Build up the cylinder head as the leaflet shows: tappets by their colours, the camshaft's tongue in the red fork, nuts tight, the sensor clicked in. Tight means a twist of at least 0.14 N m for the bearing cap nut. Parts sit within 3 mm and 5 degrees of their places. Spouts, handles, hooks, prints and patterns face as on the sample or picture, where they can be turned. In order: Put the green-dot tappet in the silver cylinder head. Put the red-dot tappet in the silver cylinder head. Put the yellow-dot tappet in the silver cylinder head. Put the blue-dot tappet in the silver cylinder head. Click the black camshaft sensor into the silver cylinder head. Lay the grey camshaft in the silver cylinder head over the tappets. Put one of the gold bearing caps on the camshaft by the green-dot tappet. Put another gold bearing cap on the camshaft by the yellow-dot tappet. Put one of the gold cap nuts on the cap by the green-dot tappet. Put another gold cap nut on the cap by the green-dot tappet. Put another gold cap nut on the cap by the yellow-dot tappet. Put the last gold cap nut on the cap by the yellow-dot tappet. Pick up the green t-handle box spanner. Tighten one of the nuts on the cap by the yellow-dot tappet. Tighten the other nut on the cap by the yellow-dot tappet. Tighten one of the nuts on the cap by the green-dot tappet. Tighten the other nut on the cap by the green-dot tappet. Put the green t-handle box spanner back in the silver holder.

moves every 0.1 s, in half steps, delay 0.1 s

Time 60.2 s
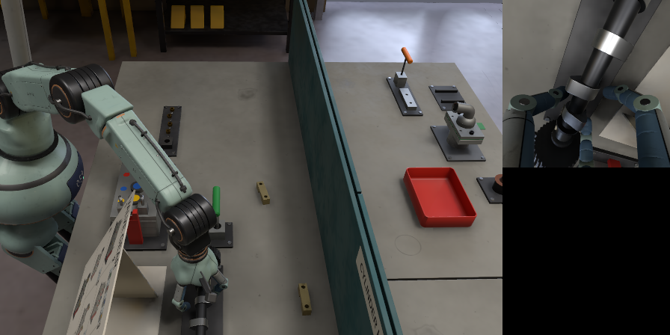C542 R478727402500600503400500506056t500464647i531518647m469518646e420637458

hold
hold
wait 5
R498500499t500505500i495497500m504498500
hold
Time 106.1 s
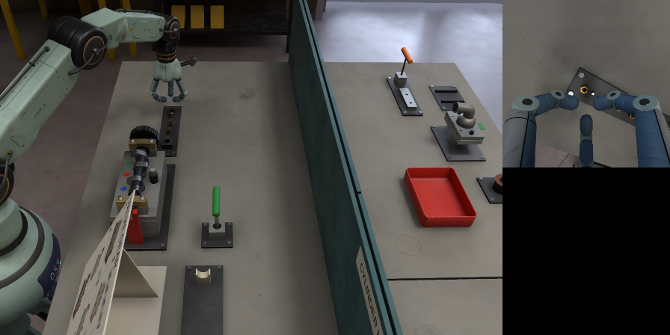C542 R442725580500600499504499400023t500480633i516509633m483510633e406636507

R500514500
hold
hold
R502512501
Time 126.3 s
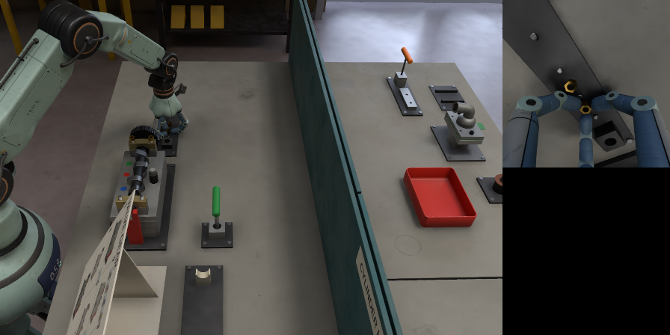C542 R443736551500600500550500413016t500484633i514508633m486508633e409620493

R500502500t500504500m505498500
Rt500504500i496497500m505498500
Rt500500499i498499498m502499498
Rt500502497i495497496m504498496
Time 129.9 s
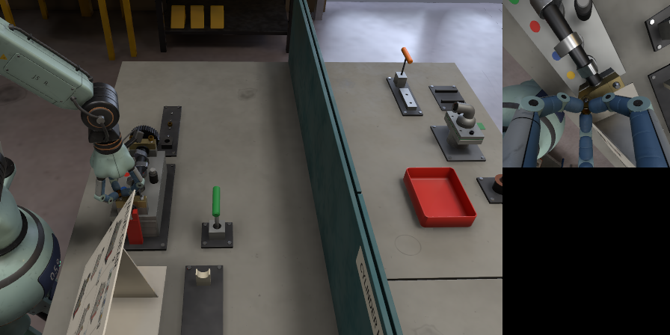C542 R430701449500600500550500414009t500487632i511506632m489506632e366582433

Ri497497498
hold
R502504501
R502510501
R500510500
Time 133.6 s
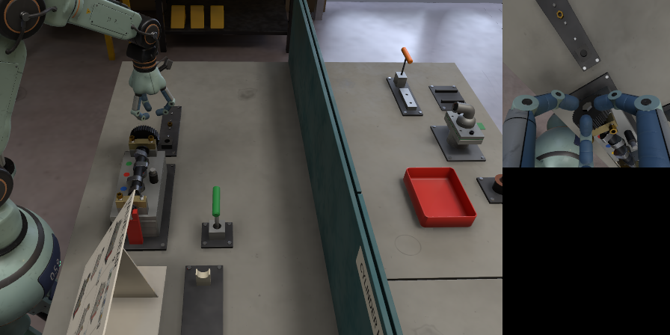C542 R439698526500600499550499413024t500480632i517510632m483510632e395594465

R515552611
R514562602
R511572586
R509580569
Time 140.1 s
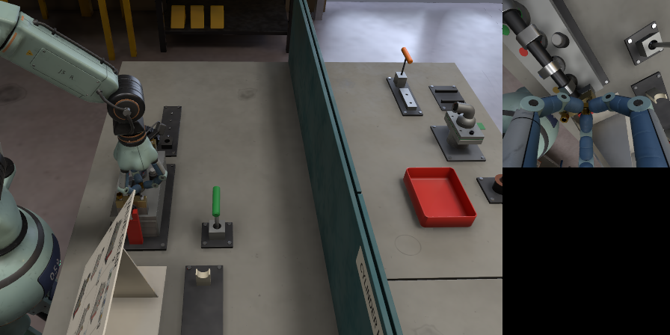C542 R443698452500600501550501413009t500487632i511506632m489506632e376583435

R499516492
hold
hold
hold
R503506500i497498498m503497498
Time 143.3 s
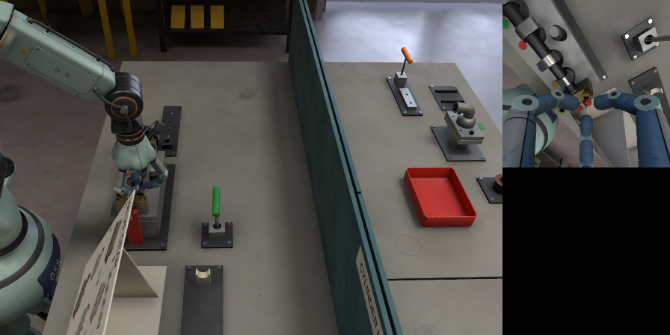C542 R443695450500600500550500413024t500480632i517510633m483510633e373583435

Rt500458515i538523515m461522515
Rt500450508i545526507m455526507
Rt500462501i533519500m467519500
Rt500478497i518510497
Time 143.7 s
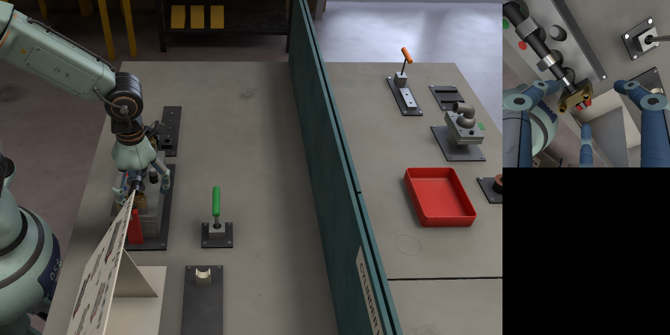C542 R443695450500600500550500413106t500440649i553531650m447531649e373583435

Rm493504498
Rt500497499
hold
R500498500t500505501i496498500m504498500
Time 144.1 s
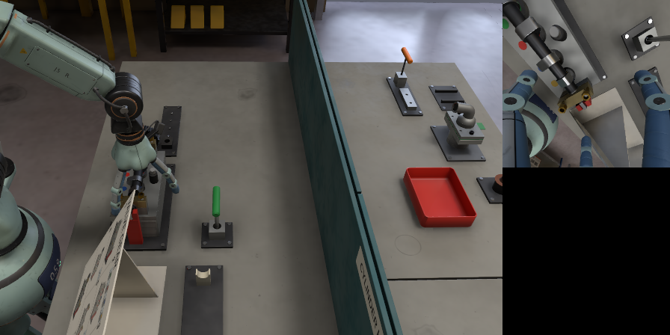C542 R443695450500600500550500413142t500418646i570541647m429541647e373583435

R504490501500496500500t500514500i490494500m510494500
R510482500500492500500t500512500i490494500m510494500
R520480500500486500500t500509499i491495499m509495499
R528484499499480502500t500506500i491495500m509495500
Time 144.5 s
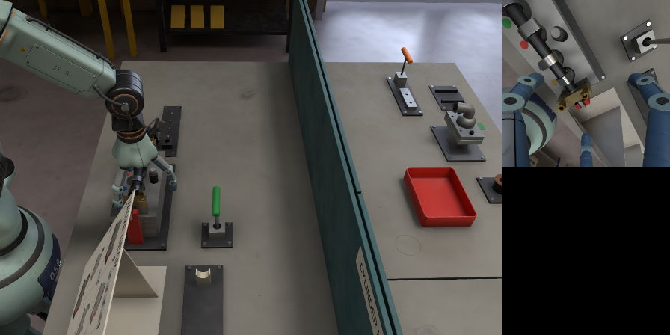C542 R444693450500600500553500415126t500429647i562535647m438536647e373583435

R540486500500472500500t500505500i491495500m510494500
R547488500500466500500t500505500i490494500m511494500
R554492501500460500500t500506500i490494500m510494500
R562496501500456500500t500507500i490494500m510494500
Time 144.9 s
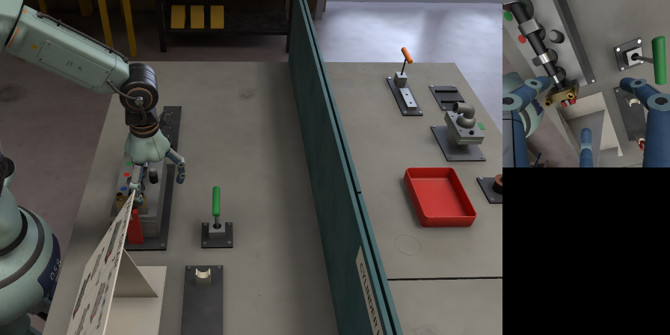C542 R452689450500600500569500427105t500436647i551529647m449529647e378584436

R564498501500454500500t500508500i490494500m510494500
R563500499500456500500t500509500i491495500m509495500
R564504501498454499500t500509500i496498500m504498500
R562506501498454499500t500509500i496498500m504498500
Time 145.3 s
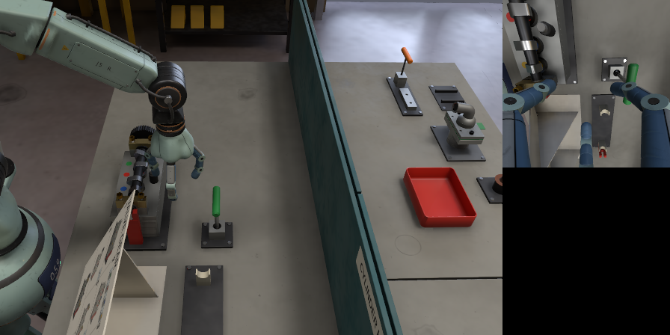C542 R466689450499600500589501455081t500446647i539523647m461523647e390587438

R559510501501456498500t500510500
R557512500501460498500t500502500i494496499m506496499
R548516499500466500500t500503500i499499500m501499500
R539518501500472500500t500503499i497498499m503498499
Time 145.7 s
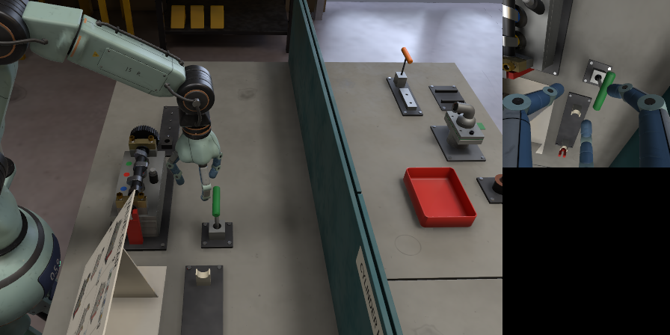C542 R479691450500600500599500487067t500456647i535520647m465520647e402591439

R529520502501478498500t500503500i502501500m498501500
R520524500500484497500t500502500
R511526498498492499500
R504522501500498500500
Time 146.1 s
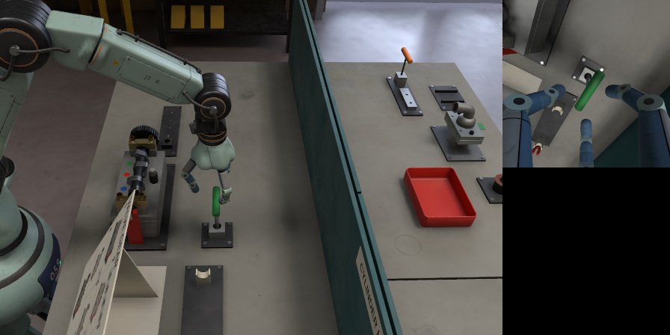C542 R486695451500600500600500504065t500459647i535520646m466520646e409595440

R500512500
R498506499
hold
hold
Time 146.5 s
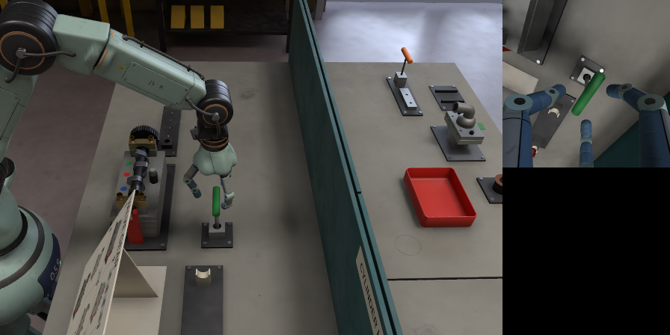C542 R486698451500600500600500505066t500459647i535520646m465520646e410596440

R502512501
R504526501
R503532500
R501530498
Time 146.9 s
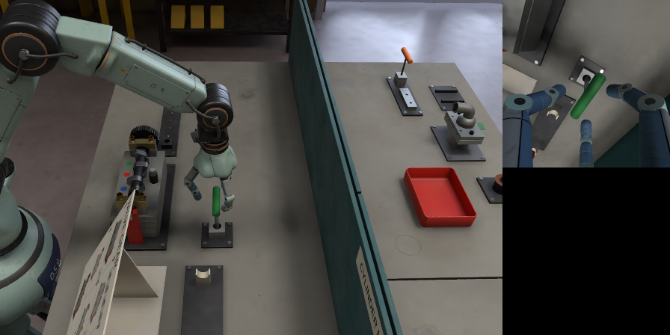C542 R486701451500600500600500505066t500459647i535520646m465520646e412597440

R500532500
R500532500
R500530500
R500524500
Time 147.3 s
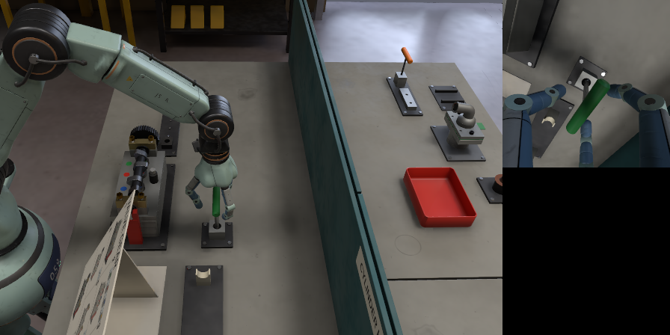C542 R487708451500600500600500505066t500459647i535520646m465520646e415599440

R500514500
hold
hold
Rt500505500i496498500m504498500
R500500500
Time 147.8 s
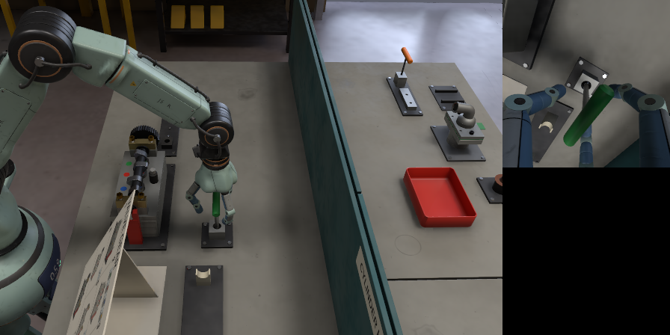C542 R487712451500600500600500505066t500459647i535520646m465520646e416600441

Rt500505500i496498500
Rt500505500i496498500m504498500
Rt500505500i496498500m504498500
Rt500505500i496498500m504498500
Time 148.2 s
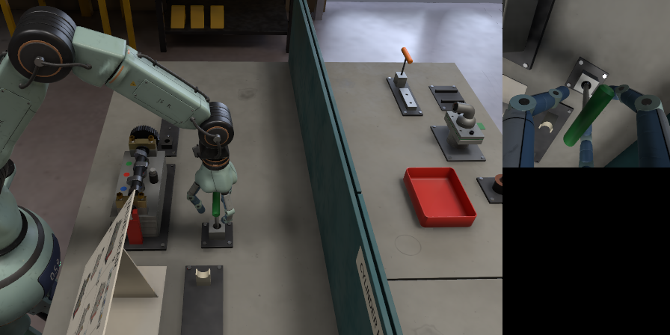C542 R487712451500600500600500505056t500465647i531518646m469518646e416600441

Rt500505500i496498500m504498500
Rt500505500i496498500m504498500
Rt500505500i496498500m503498500
Rt500505500i496498500m503498500
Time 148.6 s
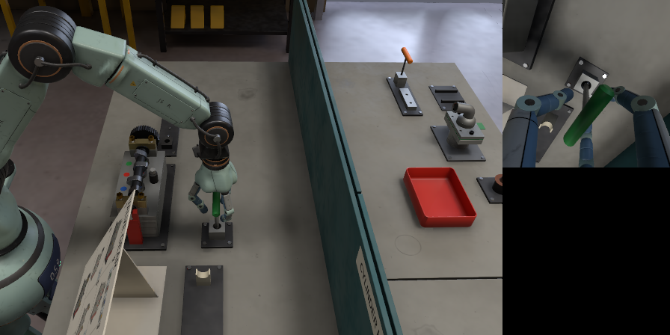C542 R487712451500600500600500505044t500472647i527516646m473516646e416600441

Rt500505500i496498500m503498500
Rt500505500i496498500m503498500
Rt500505500i496497500m503498500
Rt500505500i496497500m503498500
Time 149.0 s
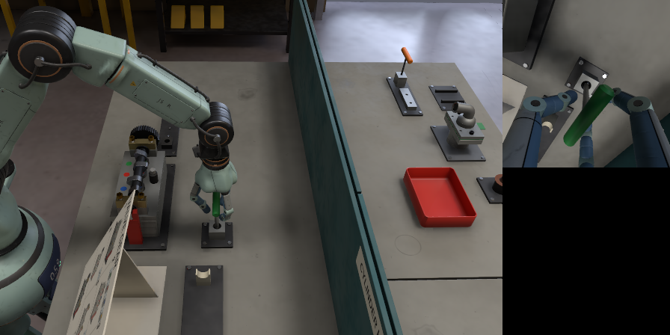C542 R487712451500600500600500505034t500478647i522513646m477513646e416600441

Rt500505500i496497500m503498500
Rt500505500i496498500m503498500
Rt500505500i496498500m499501500
Rt500505500i496498500
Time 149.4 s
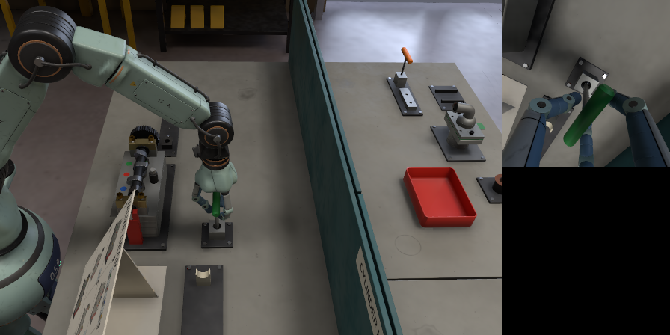C542 R487712451500600500600500505023t500484647i518510646m480511646e416600441

Rt500505500i496498500
Rt500501500i496498500
Ri496497500
Rt500499499i496497500
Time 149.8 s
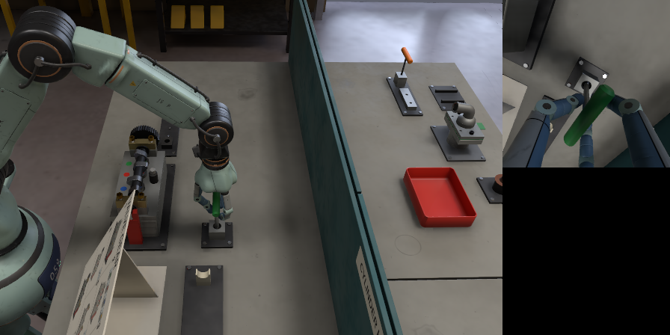C542 R487712451500600500600500505019t500488647i513508647m479513646e416600441

Ri496497500m499500500
Ri495497500
Rt500503499i497499498m502498499
Rt500507497i493496495m507496497
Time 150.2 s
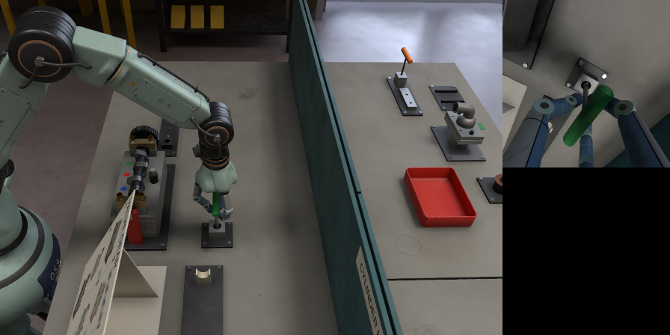C542 R487712451500600500600500505017t500486647i509505647m478513646e416600441

Rt500506498i495497496m506497498
hold
Rt500505498i494496496m503498499
Rt500506497i493495495m503498499
Rt500507496i491494494m504497498
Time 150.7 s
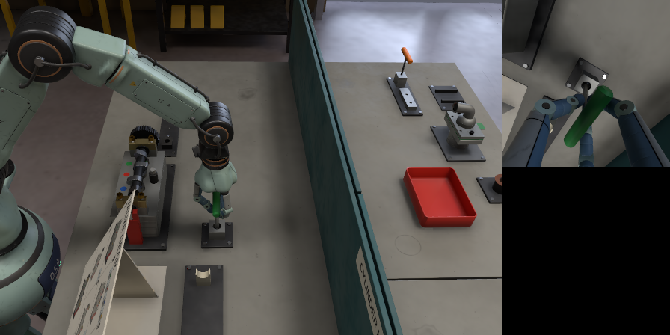C542 R487712451500600500600500505011t500489646i508505646m484509644e416600441

Rt500509496i490493494m505497498
Rt500509495i489492493m505497497
Rm504498498
Rt500510496i489491493
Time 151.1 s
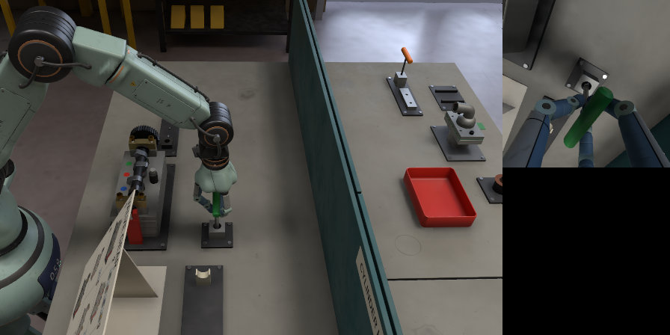C542 R486712451500600500600500505006t500490646i507505646m489506642e416600441

Rt500510495
hold
hold
hold
hold
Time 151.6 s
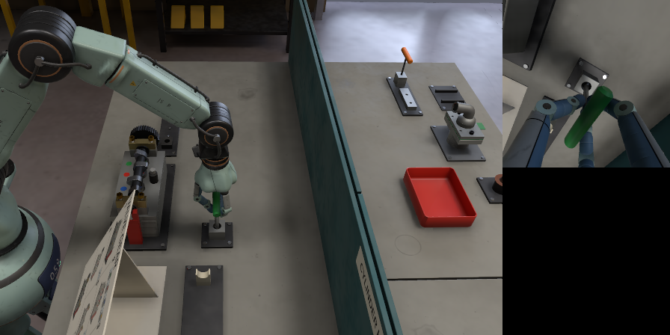C542 R486712451500600500600500505006t500490646i508505646m489506642e416600441

hold
R500500500
hold
R501500498m504498498
hold
R500500500
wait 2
Ri490490493
Rt500507497i493493496m503499499
Rt500502499i498498499m501500500
Rt500499500i501501500m499501500
Rt500497500i503502500m497501500
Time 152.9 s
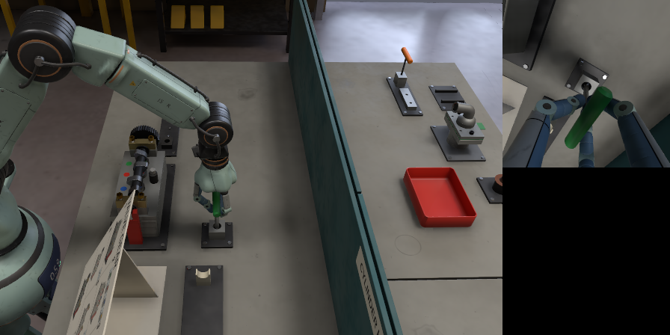C542 R486712451500600500600500505007t500489646i508506646m489507642e416600441

Rt500493500i506503500m495503501
Rt500486500i514507500m488507503
Rt500488500i511506500m490505503
Rt500493500i508504500m495503502
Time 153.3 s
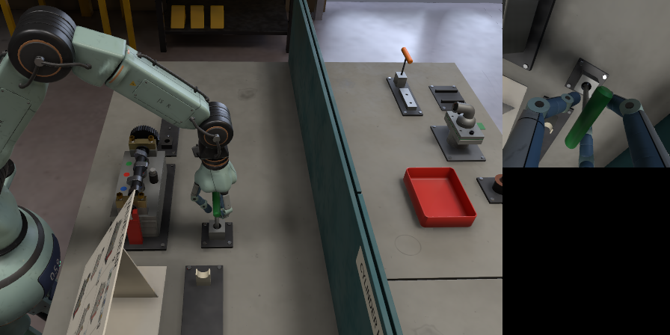C542 R486712451500600500600500505026t500479646i516510646m481511644e416600441

Rm500500501
Rm501499501
hold
R502498497m500500501
R504498495
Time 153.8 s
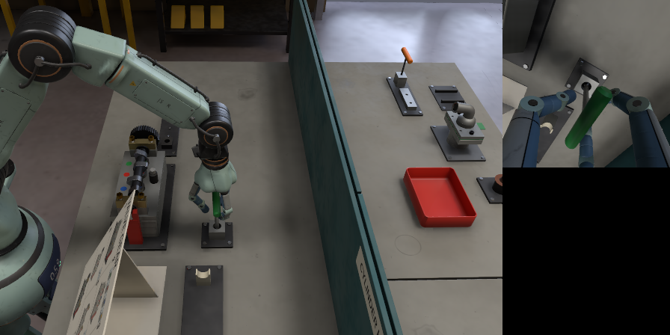C542 R486712451500600500600500505034t500475646i522513646m479512646e416600441

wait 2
Rm501499500
Rt500504500i497498500m504497500
hold
Rt500504500i497498500m505498500
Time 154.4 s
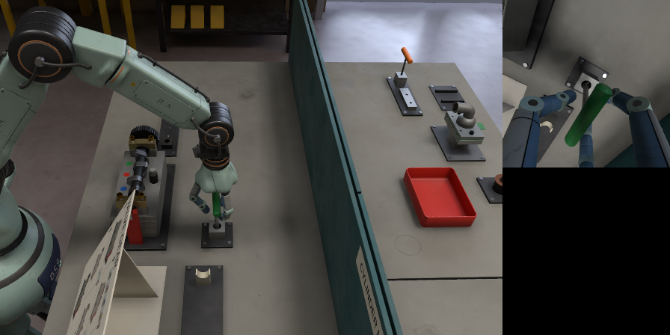C542 R487712450500600500600500505033t500476646i521513646m479512647e416600441

Rt500504500i496498500m505498500
Rt500504500i497498500m505498500
Rt500504501i496498501m505497500
Rt500504500i496498500m505497499
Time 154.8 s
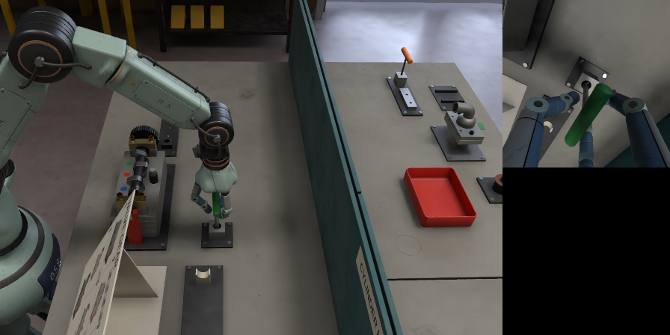C542 R487712450500600500600500505022t500481646i517510646m485509647e416600441

Rt500505500i496497500m505497500
Rt500505500i495497500m504497500
Rt500505500i496497500m504497500
Rt500499500i495497500m505497500
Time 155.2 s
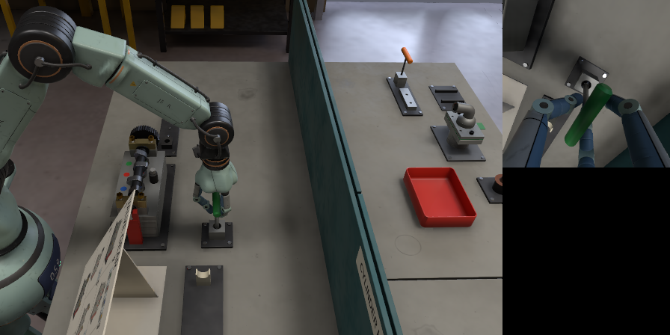C542 R487712450500600500600500505011t500487647i513507647m490506647e416600441

Rt500499500i495497500m501499500
Rt500503499i498499499m503498498
Rt500508497i493496495m508495495
Rt500510496i490494493m511494493
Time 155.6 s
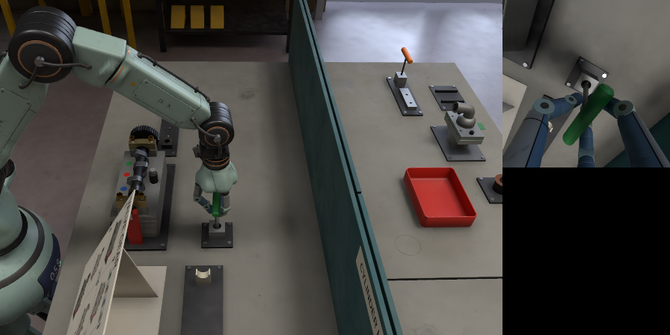C542 R487712450500600500600500505007t500486647i510506648m491505648e416600441

hold
hold
R500490500
R500480500
R500472500
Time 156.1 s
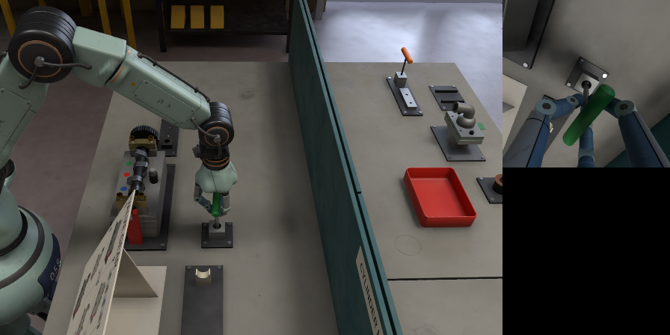C542 R487711450500600500600500505005t500488647i509506647m492505647e416600441

R500468500t500510495i489493493m512494493
R500466500t500512494i488491492m513493492
R498468499
R498470499i488490492
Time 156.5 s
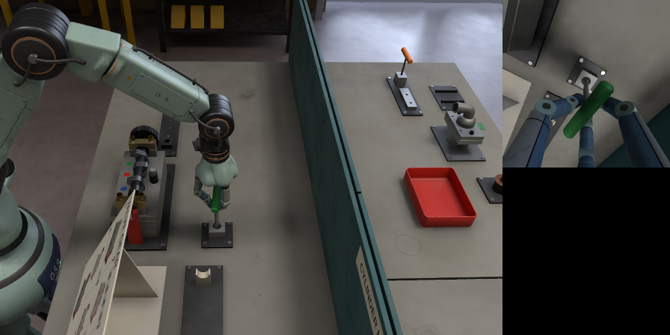C542 R487706450500600500600500505004t500488647i508507646m494504646e414598440

R500478500t500512493i489489492m510493493
R500486500
hold
hold
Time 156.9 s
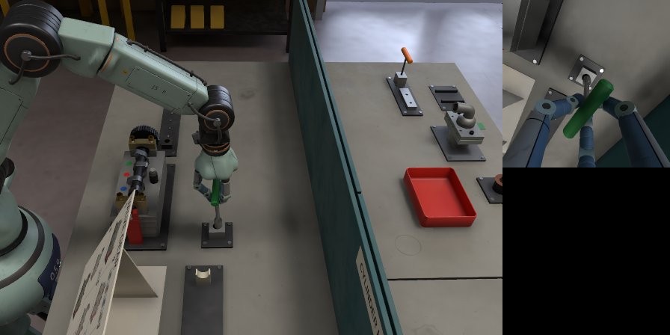C542 R487701450500600500600500505004t500488647i508507646m495504646e412597440

hold
R497484500500498500500
R494468501500494500500t500513493i489488492m510494494
R487456500500480500500
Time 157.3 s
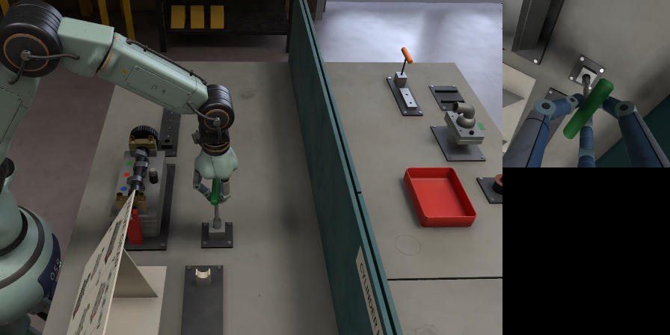C542 R487700450500600500600500506004t500488647i508507646m495504645e411597440

R480454500499464502500
R469454502499446504500
R460456503499430504500i490488492m509495494
R456458502499422504500
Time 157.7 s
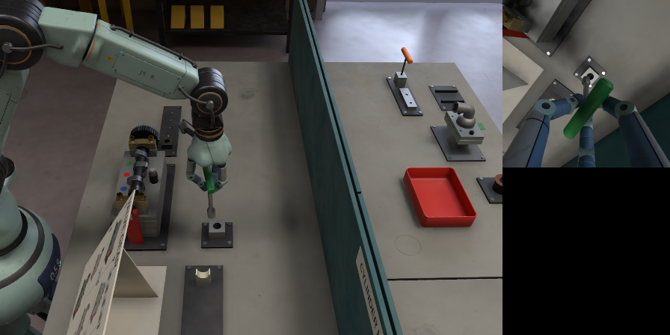C542 R482690450499600499595501532004t500488647i508506646m495504646e405593439

R452460501499418504500
R449464502499414504500
R449468502499412504500
R449472502499410504500i491488492m508495495
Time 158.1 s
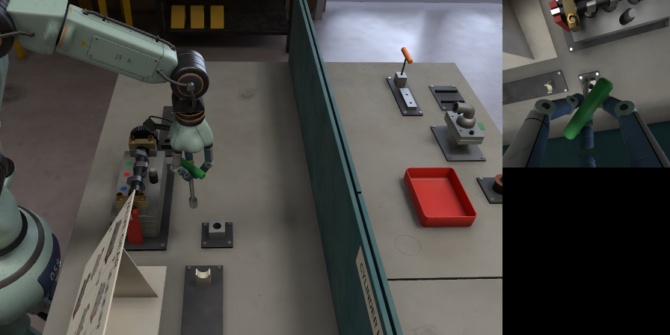C542 R472682451498600497559503580004t500488647i509506646m495504645e394588438

R449474502499412504500
R449476502500412503500
R447478501500410503500
R447480501500412503500t501514493m507495496
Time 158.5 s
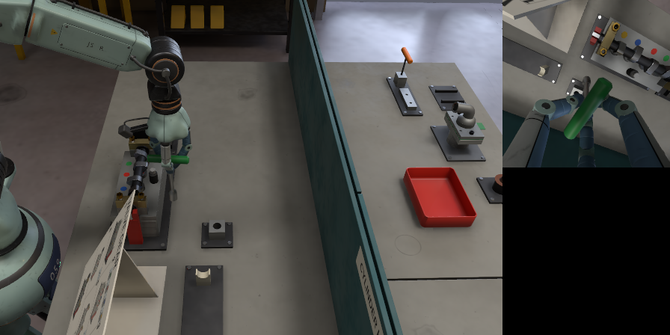C542 R460676451498600495495504600004t500488647i509506646m495504645e382584437

R449482502500414503500
R450484500500418503500
R453488500500424503500
R463492500500438503500
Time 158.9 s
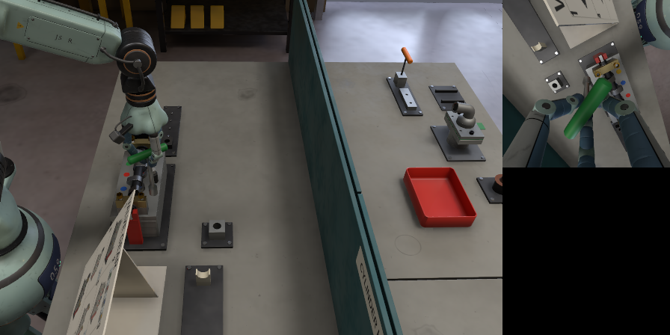C542 R449672451500600495436504577004t500488647i509506646m495504646e369582434

R472496501500452503500
R483502500500470500500t501514492i491487493m506496496
R491508498500486500500
R497506500
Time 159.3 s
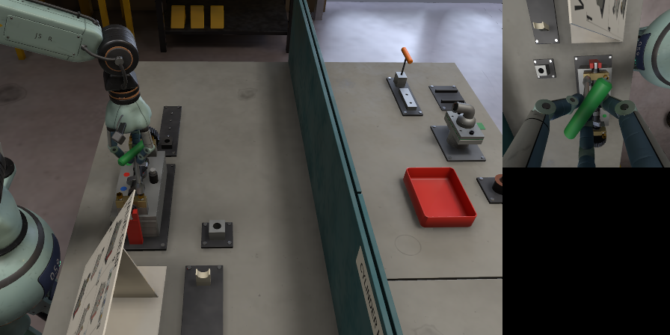C542 R443672451501600496412503548004t500488647i509506646m495504646e363582432

R500500500499498502500
hold
R500500500500500500500
hold
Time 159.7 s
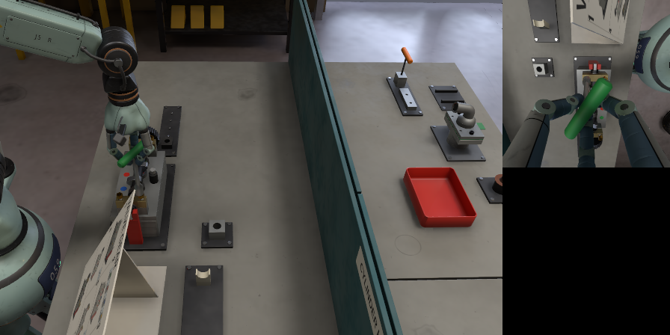C542 R442673451501600495411503546004t500488647i509506646m495504646e363582432

R502504504500506500500
R504508505500510500500t501514492m505496497
R503508502
R500508500500510500500
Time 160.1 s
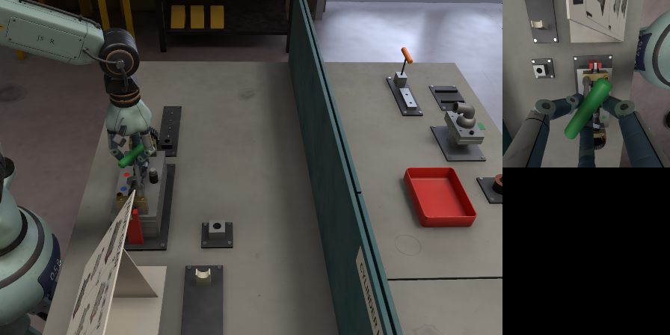C542 R443674451501600495413503550004t500488647i509506646m495504646e364582432

R500508500500548500500
R501506498500592500500
R504502498500614500500
R502502497500616500500
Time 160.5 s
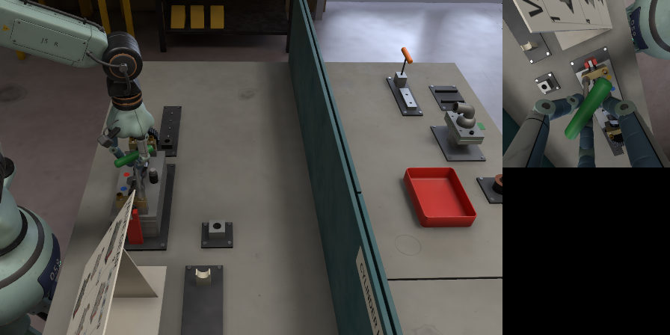C542 R443675451498600496445503584004t500488646i509506646m495504646e365582433

R502502497500614500500
R502502497500618500500
R501500496498616499500
R498500496500616500500
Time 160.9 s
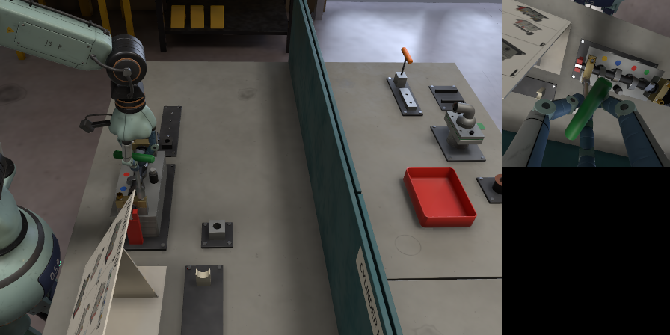C542 R443676450496600498529503596004t500488646i509506646m495504646e367582434

R498500496500616500500
R498500496500614500500
R497500498500614500500
R497500498500616500500t501514492m504496498
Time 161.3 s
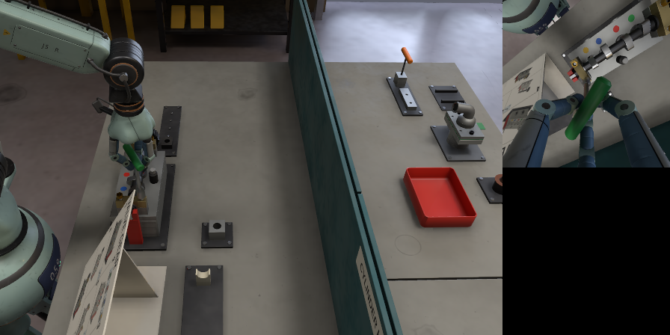C542 R443676450496600502592503539004t500488646i509506646m495504646e366582434

R497500498500616500500
R496500499500616500500
R496500502500616500500
R496500502500616500500
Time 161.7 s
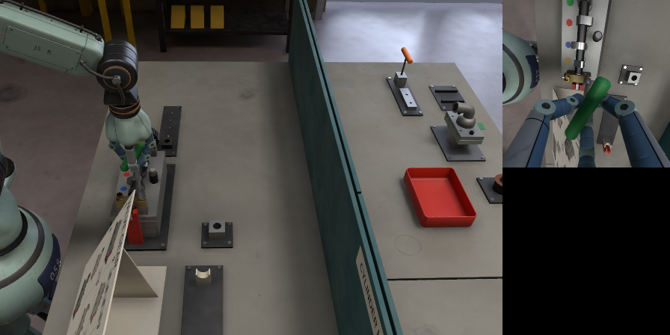C542 R442676450499600505589503454004t500488646i509506646m495504646e364582433

R496500502500616500500
R496500502500616500500
R498500503500614500500
R499498504500616500500
